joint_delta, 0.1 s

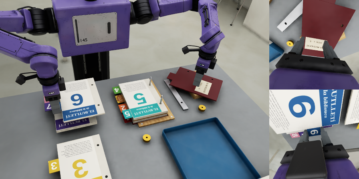R joints 129 55 57 114 -41 -98 -9, 455 -227 87, 0 0 -100, 100 0 0, 43. L joints 145 74 37 110 -44 -106 107, 451 387 75, -1 0 -100, -71 71 0, 64. Torso joints 616. Base. Camera 1090 -183 726, -68 28 -68, 33 94 6

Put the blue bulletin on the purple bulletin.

R485554477513452510465490 L499500500499499501499500
